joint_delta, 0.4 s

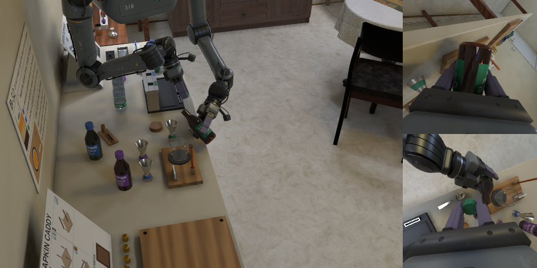R joints -1 6 -46 122 -68 -98 -127, 285 41 191, 41 16 -90, 81 -52 27, 31. L joints -13 8 -8 90 -45 -9 -60, 410 34 76, 52 -76 -39, 66 8 74, 62. Torso joints 698. Base. Camera 1696 -693 1251, -68 39 -62, 51 86 -3

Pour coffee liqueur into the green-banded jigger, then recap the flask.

R550609379458511578710489 L467476452512592488357479 B500500500
